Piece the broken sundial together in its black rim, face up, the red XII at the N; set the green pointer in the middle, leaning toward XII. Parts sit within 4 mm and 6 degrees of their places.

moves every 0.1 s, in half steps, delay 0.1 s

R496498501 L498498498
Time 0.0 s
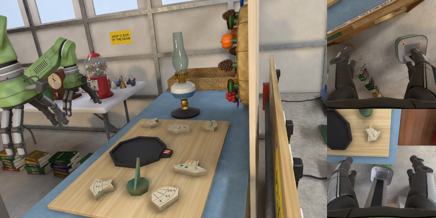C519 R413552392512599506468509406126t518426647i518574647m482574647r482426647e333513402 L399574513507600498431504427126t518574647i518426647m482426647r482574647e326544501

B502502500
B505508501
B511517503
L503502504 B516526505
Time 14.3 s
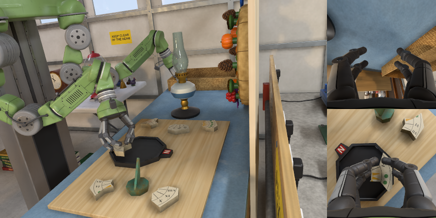C519 R451587438519590460409501459005t518486642i518508641m482532646r482468646e369564462 L512575589540590514484492598068t518542647i518458646m482458646r482542646e422554559

hold
hold
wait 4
R497502499
R496506498
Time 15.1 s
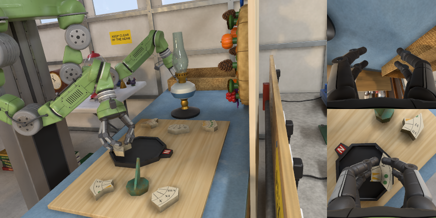C519 R451587438519590460409501459005t518486642i518508641m482532646r482468646e369564462 L512575589540590514484492598068t518542647i518458646m482458646r482542646e422554559

R496506498
R497506499
R497508499
R497508499
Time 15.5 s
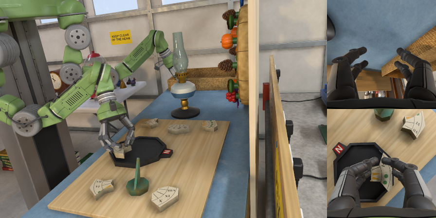C519 R450589437519590460409501459005t518486642i518508641m482532646r482468646e369565462 L512575589540590514484492598068t518542647i518458646m482458646r482542646e422554559

R497506499
R498508501
R498508501
R497508499
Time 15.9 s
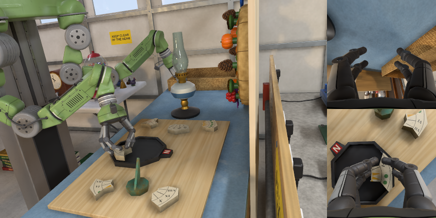C519 R450591437519590460409501459005t518486642i518508641m482532646r482468646e368566462 L512575589540590514484492598068t518542647i518458646m482458646r482542646e422554559

R497506499t500497501i500503501m500478494r500522494
R497504499t500487503i500516504m500491498r500509498
Rt500476504i500529506m500505500r500495500
Rt500476503i500530505m500509500r500491500
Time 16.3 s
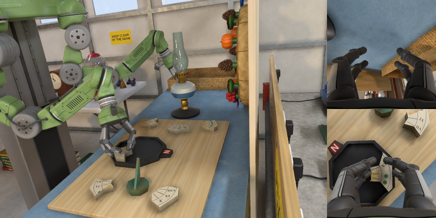C519 R450593437519590460409501459021t518478644i518516643m482533646r482467646e368567462 L512575589540590514484492598068t518542647i518458646m482458646r482542646e422554559

Rm500510500r500490500
Rm500507500r500493500
Rm500503500r500498500
hold
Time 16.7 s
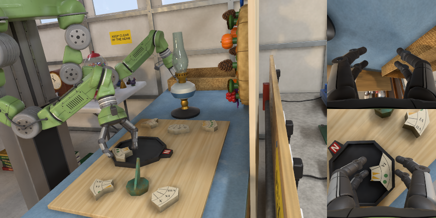C519 R450592437519590460409501459067t518458646i518541647m482542646r482458646e368567462 L512575589540590514484492598068t518542647i518458646m482458646r482542646e422554559

hold
R497494499t500499500i500502500m500501500r500499500
R500488500499500498500
R502474503501504497500t500499500
R507460508505510492500
